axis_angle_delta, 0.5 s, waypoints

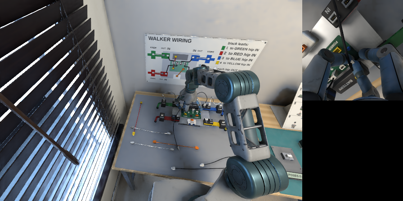R 623 73 91, 1 0 -100, 100 5 1, 2, tips 0 -15 156, 30 0 158, 0 6 157, -101 0 154. Base. Camera 15 178 806, 65 13 -75, 19 -98 0

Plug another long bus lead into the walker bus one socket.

position: 0.0 -0.1 -0.1; rotation: -0.13 0.97 -0.20 0.5; gripper: 0.0; thumb: 0.0 2.0 -1.1; index: 0.1 0.0 0.0; middle: 0.0 -2.9 -2.1; ring: 0.0 0.0 0.0
